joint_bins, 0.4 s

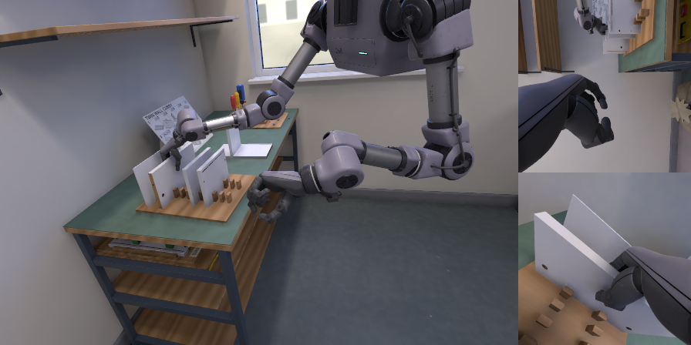R joints 35 3 53 -18 -57 36, 665 -351 922, 0 0 -100, 85 -52 0, 10, tips 15 34 124, 21 59 126, 5 58 125, -12 57 121, -30 55 110. L joints -15 9 128 34 -45 -81, 480 245 1026, 80 20 -57, -38 90 -21, 6, tips 16 -31 108, 22 -62 110, 5 -43 74, -11 -40 66, -27 -38 59. Torso joints 577. Base. Camera 583 766 1417, -21 -86 -47, -95 29 -11

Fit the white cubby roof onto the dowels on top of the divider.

128 128 153 133 104 119 0 128 128 128 128 128 128 128 128 128 128 128 128 128 128 128 128 128 128 128 128 128 18 128 128 128 128 128 128 128 128 128 128 128 128 128 128 128 128 128 128 128
